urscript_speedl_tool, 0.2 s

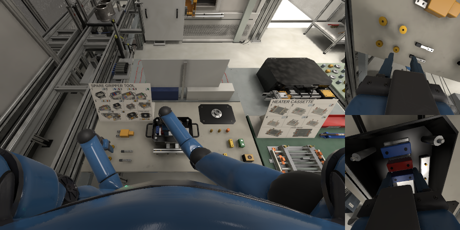R -40 844 404, 0 100 0, 0 0 100, 55. L -400 794 238, 0 100 0, 98 0 18, 48. Base. Head 0 58. Camera 907, 0 85 53, 100 0 0

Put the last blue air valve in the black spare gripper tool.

speedl(in_tool([0.001, 0.000, 0.041, 0.00, 0.00, 0.00]), a=5) # right
rq_move(141) # right
speedl(in_tool([0.000, 0.000, 0.000, 0.00, 0.00, 0.00]), a=5) # left
rq_move(125) # left
set_base([0.000, 0.000, 0.00])
set_head([0.00, 0.00])
